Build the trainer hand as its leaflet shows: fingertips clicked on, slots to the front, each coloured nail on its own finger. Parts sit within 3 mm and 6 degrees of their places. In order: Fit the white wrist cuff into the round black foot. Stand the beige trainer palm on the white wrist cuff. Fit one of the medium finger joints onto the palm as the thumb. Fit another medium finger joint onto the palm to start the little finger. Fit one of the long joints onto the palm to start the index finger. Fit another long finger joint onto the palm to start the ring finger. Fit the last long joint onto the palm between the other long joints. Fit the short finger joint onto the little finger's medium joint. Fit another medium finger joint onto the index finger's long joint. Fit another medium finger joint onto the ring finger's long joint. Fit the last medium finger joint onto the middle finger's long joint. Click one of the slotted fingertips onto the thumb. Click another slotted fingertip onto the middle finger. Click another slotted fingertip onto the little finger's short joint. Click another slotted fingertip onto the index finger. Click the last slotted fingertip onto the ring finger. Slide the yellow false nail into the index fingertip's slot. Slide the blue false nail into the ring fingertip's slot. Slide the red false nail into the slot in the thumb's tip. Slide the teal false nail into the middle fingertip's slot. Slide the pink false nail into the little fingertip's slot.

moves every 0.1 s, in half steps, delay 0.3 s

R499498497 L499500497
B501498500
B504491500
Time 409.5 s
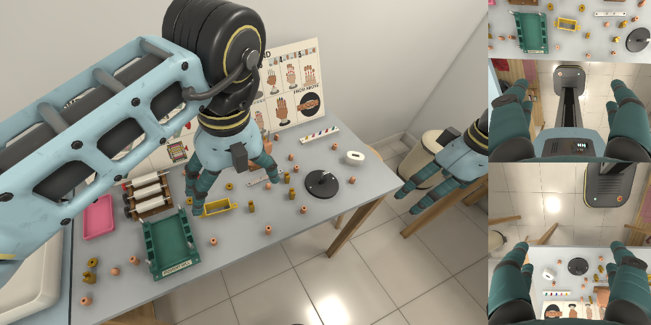C552 R593604314500600500409500458112t519434631i519566631m481566631r481434631e646556259 L495579302500600500591500542112t519566631i519434631m481434631r481566631e449540243

B508482500
B512473500
B515466500
B518459500
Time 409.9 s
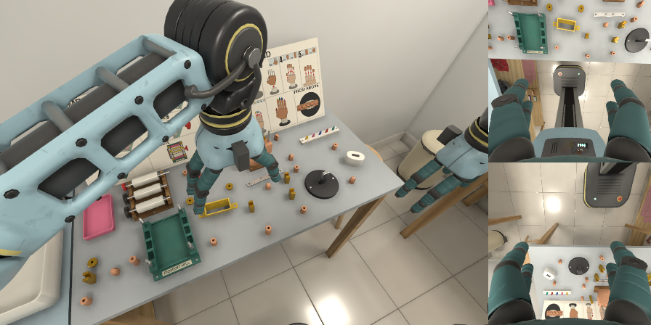C552 R594603315500600500409500458112t519434631i519566631m481566631r481434631e647556261 L496579304500600500591500542112t519566631i519434631m481434631r481566631e450540244

L503498499 B521452500
B523447500
B525444500
B526442500
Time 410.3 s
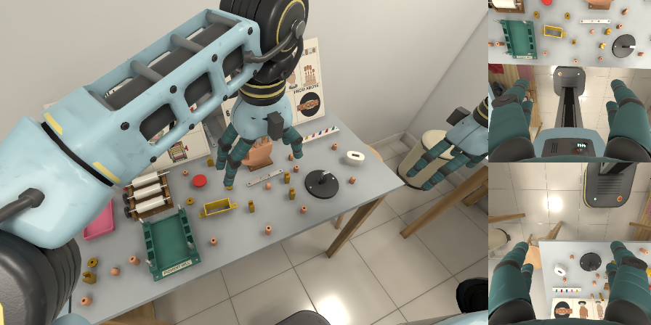C552 R606604329500600500409500458112t519434631i519566631m481566631r481434631e658556273 L508579317500600500591500542112t519566631i519434631m481434631r481566631e461540256

B526440500
B526441500
B525443500
B524446500
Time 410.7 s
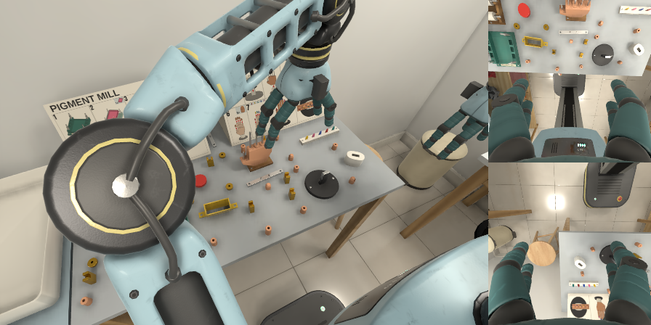C552 R625604350500600500409500458112t519434631i519566631m481566631r481434631e675556292 L527579338500600500591500542112t519566631i519434631m481434631r481566631e478540276

B522450500
B519455500
B516462500
B514469500
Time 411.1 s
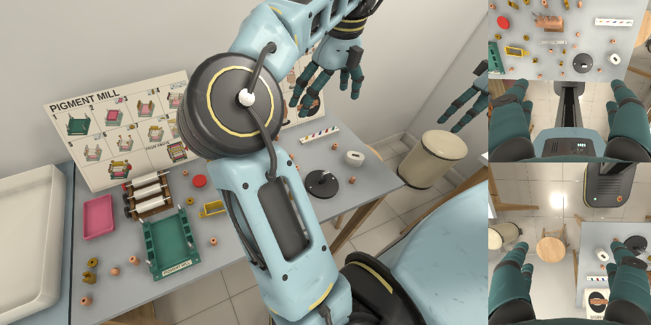C552 R642604370500600500409500458112t519434631i519566631m481566631r481434631e693556313 L544579358500600500591500542112t519566631i519434631m481434631r481566631e496540296

B510478499
B506487500
B502495500
hold
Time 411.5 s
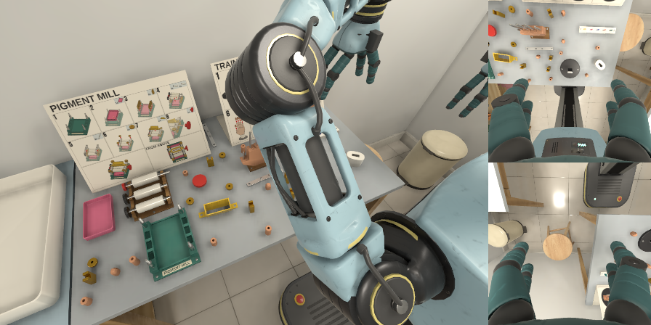C552 R654604383500600500409500458112t519434631i519566631m481566631r481434631e706556327 L556579371500600500591500542112t519566631i519434631m481434631r481566631e508539310

hold
hold
hold
hold
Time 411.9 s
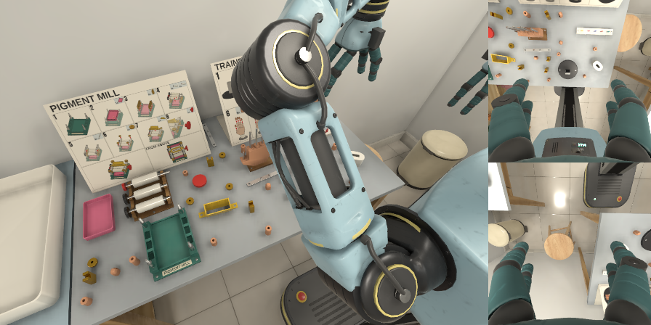C552 R655604384500600500409500458112t519434631i519566631m481566631r481434631e708556329 L557579372500600500591500542112t519566631i519434631m481434631r481566631e511539313

hold
hold
E503501
E521505
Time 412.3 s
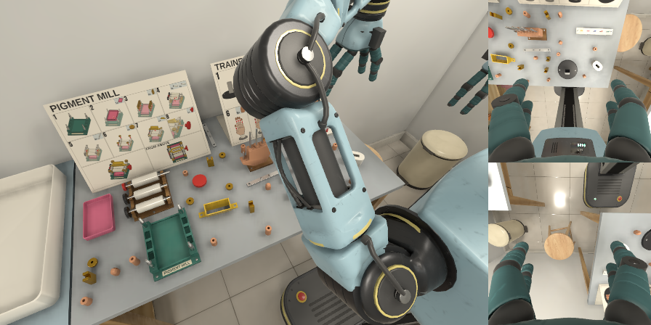C552 R655604385500600500409500458112t519434631i519566631m481566631r481434631e708556330 L557579373500600500591500542112t519566631i519434631m481434631r481566631e511540314

E550511
E579517
E594521
E587519
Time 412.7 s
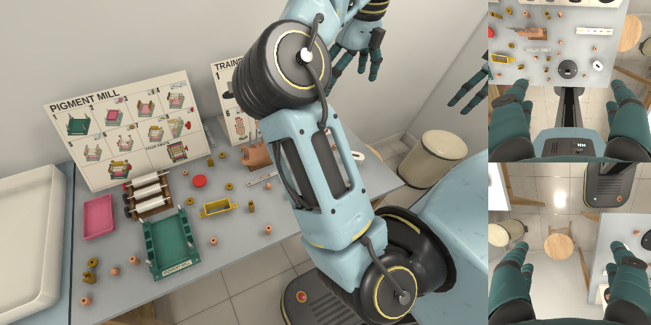C552 R655604384500600500409500458112t519434631i519566631m481566631r481434631e708556329 L557579373500600500591500542112t519566631i519434631m481434631r481566631e511540313

E560514
hold
hold
hold
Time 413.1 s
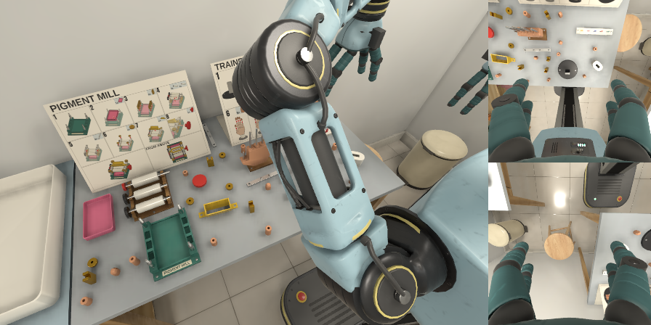C552 R655604384500600500409500458112t519434631i519566631m481566631r481434631e708556329 L557579373500600500591500542112t519566631i519434631m481434631r481566631e511540313

hold
hold
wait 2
R499500498
R496502501499500506500e506516508
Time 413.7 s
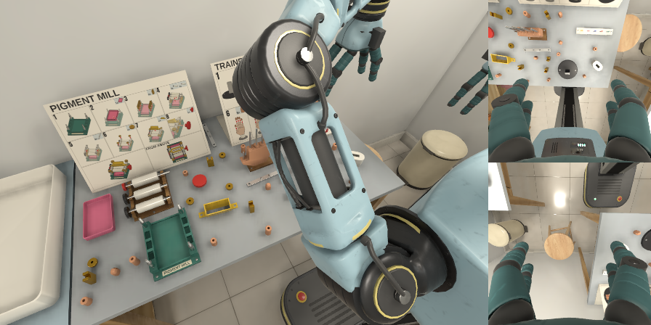C552 R655604384500600500409500458112t519434631i519566631m481566631r481434631e708556329 L557579373500600500591500542112t519566631i519434631m481434631r481566631e511540313

R492508506498502514500e512538516
R483514511496502521500e518560526
R472520517494500528500e518580542
R456522522491494530500e513594561
R435524528491488530500e502598580
R413522528491480527500e481594606
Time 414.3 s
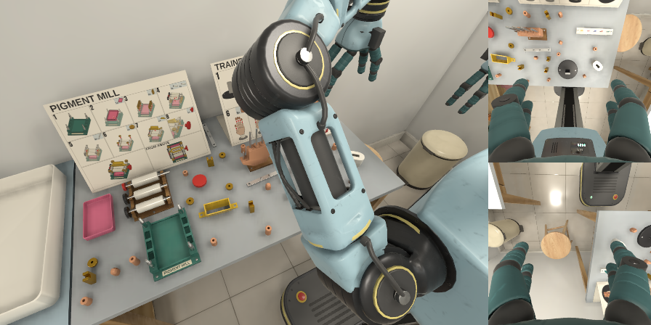C552 R654605385494600499409494458112t519434631i519566631m481566631r481434631e710561331 L557579373500600500591500542112t519566631i519434631m481434631r481566631e511540313

R394514527494474518500e460578618
R382504524496468508500e438552625
R381496520502466496500e423520626 Le501496502
R384488514507466487500e414490613
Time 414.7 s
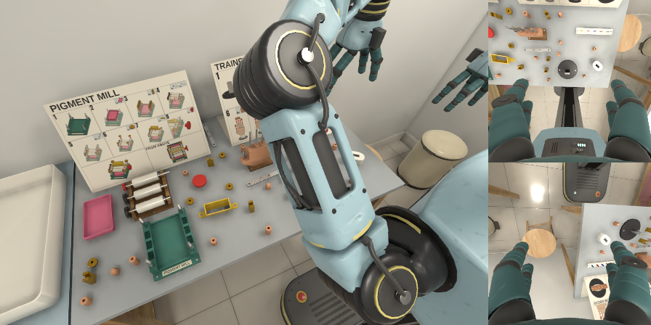C552 R645609390477597493414476455112t519434631i519566631m481566631r481434631e711576343 L557579373500600500591500542112t519566631i519434631m481434631r481566631e511540313

R397480512514468479500e411462598
R416474510519474472500e414442578
R436472509522480473500e426438555
R455474507520486474500e438442538
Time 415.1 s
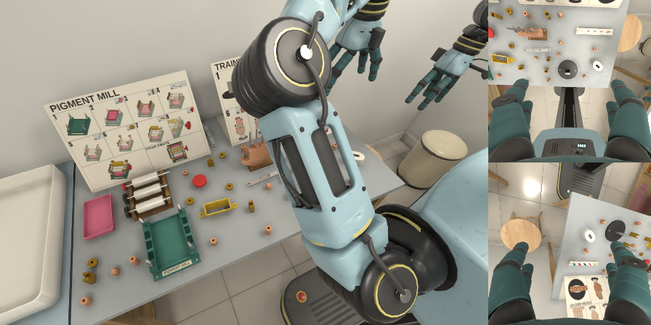C552 R629610393476596487423473442112t519434631i519566631m481566631r481434631e700582363 L557579373500600500591500542112t519566631i519434631m481434631r481566631e511539313

R469480506517492479500e454452523
R482486504513496487500e470470513
R492492499508498494500e484482505
hold
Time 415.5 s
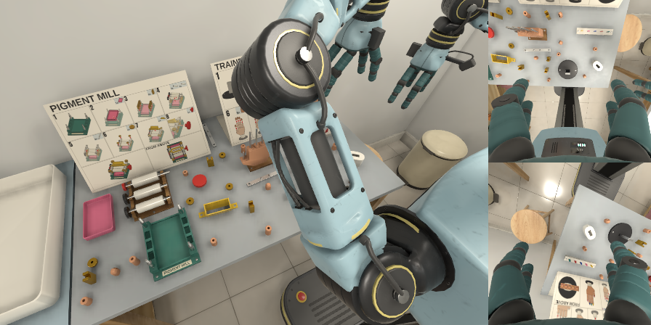C552 R615606396494600495430492429112t519434631i519566631m481566631r481434631e687573374 L557579373500600500591500542112t519566631i519434631m481434631r481566631e511539313

hold
hold
hold
R499498498
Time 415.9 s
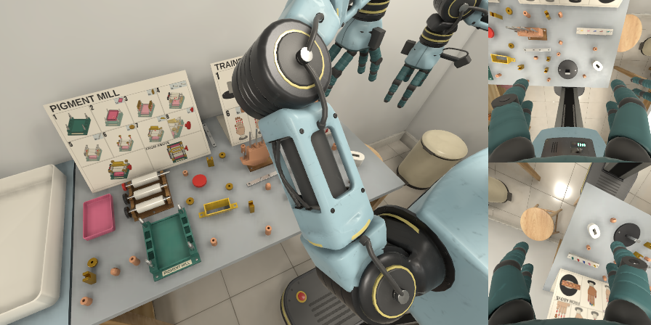C552 R613604397500600500431500427112t519434631i519566631m481566631r481434631e683569376 L557579373500600500591500542112t519566631i519434631m481434631r481566631e511539313

Rt500503500i500497500m500497500r500503500 L498500497
R495510494500496500500t500512500i500488500m500488500r500512500 L485506491
R487524487500492500500t500512500 L467512480
R476550479500484500500t500511500i500489500m500489500r500511500 L437524465
R464572470500478500500t500511499i500490499m500490499r500510499 L409534452
R456592463500472500500t500511500i500489500m500489500r500511500 L388544441
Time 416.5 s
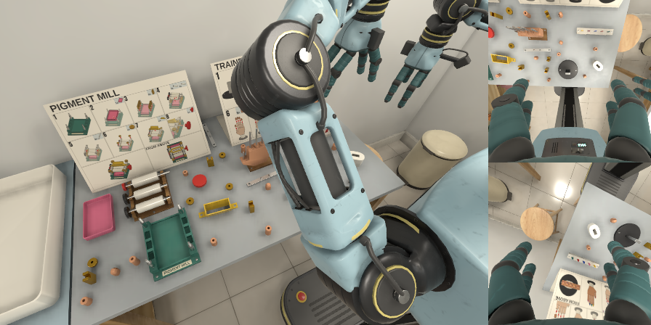C552 R613605397500600500432500427101t519442632i519559632m481559632r481441632e683569376 L556580372500600500591500542112t519566631i519434631m481434631r481566631e511540313

R451602460500468500500t500511500i500489500m500489500r500511500 L378548435
R448608457500466500500t500505500i500488500m500488500r500512500 L374550433e409538416
R448610457500466500500t500505500i500496500m500496500r500504500 L374552433e417544410
R450610455501466502500t500505500i500496500m500496500r500504500 L373550432e426550408
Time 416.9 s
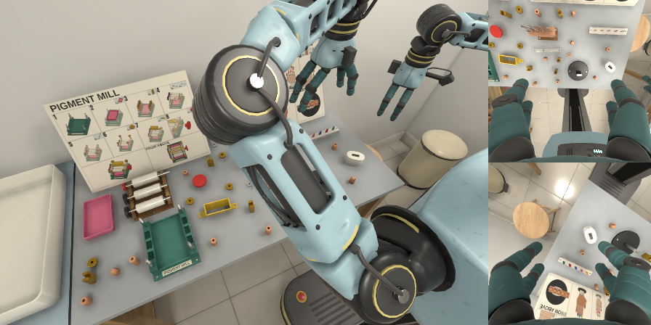C552 R608615393500600500440500420078t519454631i519548631m481548631r481452631e681572378 L544584367500600500591500542112t519566631i519434631m481434631r481566631e499542306

R451608457500466503500t500503500i500496500m500496500r500504500 L373552432e433558408
R458600462500470503500t500511499i500482498m500482498r500518498 L373552432e442562406
R467590470498476501500t500503500i500496500m500496500r500504500 L374552433e452564406
R480572480t500499500i500502500m500502500r500498500 L374552433
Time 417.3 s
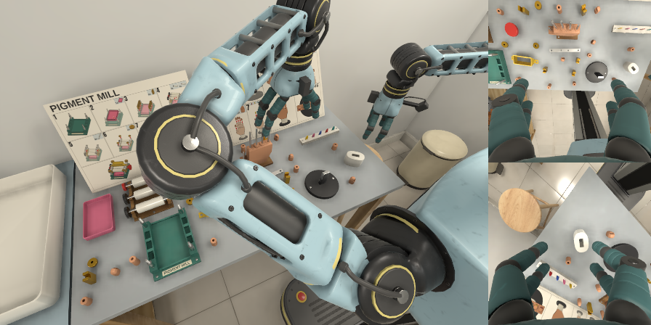C552 R598635386501600500458501409060t519463631i519539631m481539631r481461631e675577382 L521593355500600501591499542112t519566631i519434631m481434631r481566631e484549291

R490552490501492502500 L374550433
R498532494m500504500 L382546437
R500516497 L394542443
L416534454
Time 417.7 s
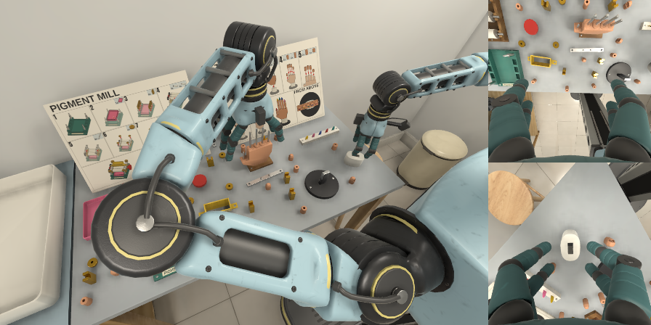C552 R593648382501600499469500405049t519467631i519532631m481532631r481468631e669582385 L503601346501600501591499542112t519566631i519434631m481434631r481566631e476560275

L440524466
L463514478
hold
hold
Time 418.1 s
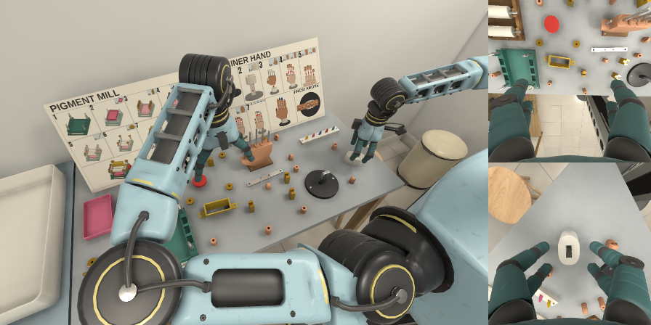C552 R593652381500600500471500404056t519464631i519536631m481536631r481464631e668583385 L484609336501600500591499542112t519566631i519434631m481434631r481566631e473570263

L500500497
hold
hold
hold
hold
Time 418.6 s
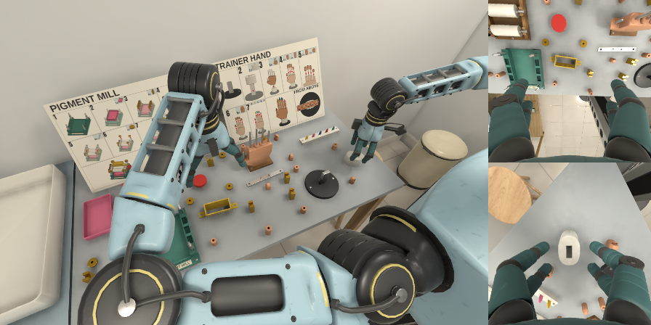C552 R593652381500600500471500404056t519464631i519536631m481536631r481464631e668583385 L481610334500600500591500542112t519566631i519434631m481434631r481566631e472573260

R503498498 L503498498
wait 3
R501512502
R501524502
R501534502
R500538500 L503498500
R500536500e492506503
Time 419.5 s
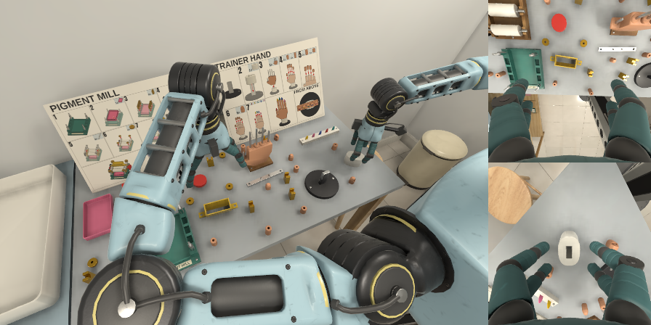C552 R593653381500600500471500404056t519464631i519536631m481536631r481464631e668584385 L481610334500600500591500542112t519566631i519434631m481434631r481566631e472573260

R502530499e494504502
R502518499e496506501 L503498498
Re500506500
hold
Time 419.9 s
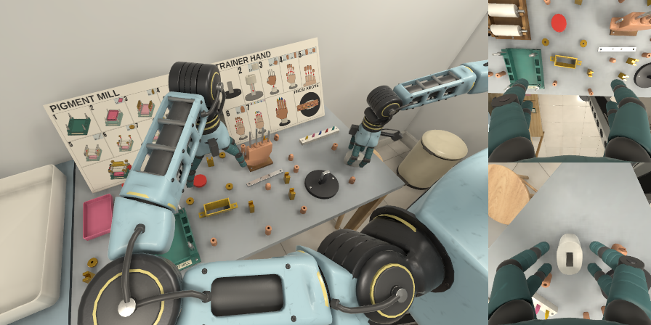C552 R593659382500600500471500404056t519464631i519536631m481536631r481464631e667586385 L481610334500600500591500542112t519566631i519434631m481434631r481566631e472573260

Rt500505500i500495500m500495500r500505500
hold
Rt500505500i500495500m500495500r500505500
R502500499t500505500i500495500m500495500r500505500
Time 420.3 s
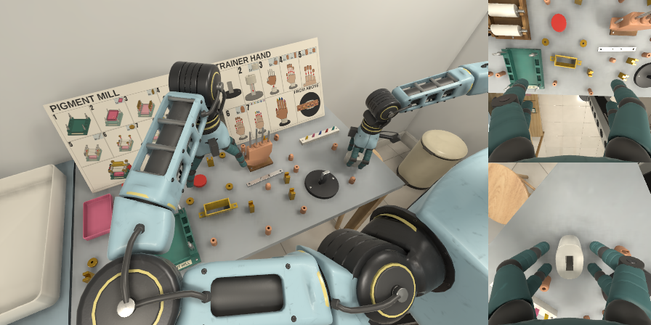C552 R593660382500600500471500404056t519464631i519536631m481536631r481464631e667586386 L481610334500600500591500542112t519566631i519434631m481434631r481566631e472572260

Rt500505500i500495500m500495500r500505500
Rt500505500i500495500m500495500r500505500
Rt500505500i500495500m500495500r500505500
Rt500505500i500494500m500495500r500506500
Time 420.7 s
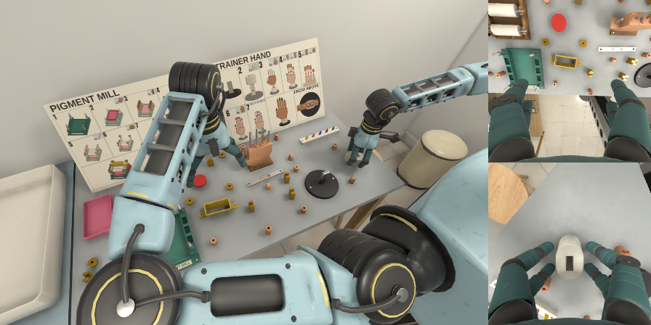C552 R593660382500600500471500404045t519470631i519531631m481531631r481469631e667586386 L481610334500600500591500542112t519566631i519434631m481434631r481566631e472572260

Rt500505500i500494500m500495500r500506500
Rt500505500i500494500m500499500r500506500
Rt500503499i500496499m500495499r500505499
Rt500507497i500488496m500487496r500512496
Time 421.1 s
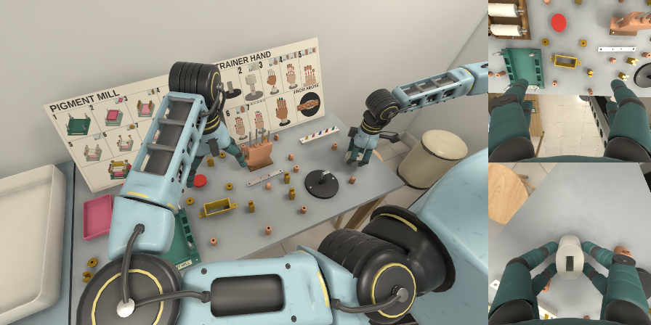C552 R593660382500600500471500404031t519477631i519524631m481525631r481475631e667586386 L481610334500600500591500542112t519566631i519434631m481434631r481566631e472572260

Rt500512496i500480493m500479493r500519493
Rt500512495i500479492m500478492r500520492
Rt500512496
hold
Rr500519493
